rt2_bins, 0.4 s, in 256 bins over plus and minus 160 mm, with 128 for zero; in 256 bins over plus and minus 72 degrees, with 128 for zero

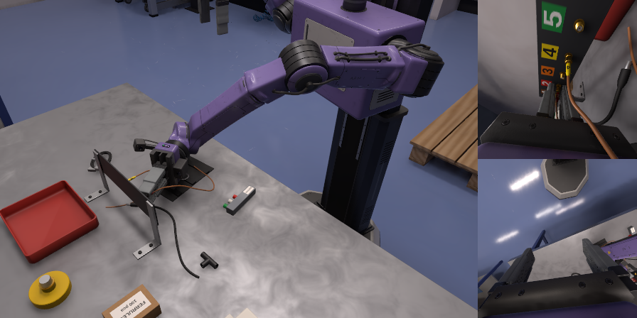R 392 -161 282, 0 0 -100, 0 100 0, 94. L 721 163 79, 72 69 0, 0 -1 -100, 15. Base. Camera 826 745 623, -38 -68 -63, -87 49 -1

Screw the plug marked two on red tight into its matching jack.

0 128 128 128 128 128 128 0 128 129 129 77 117 131 216 128 128 128
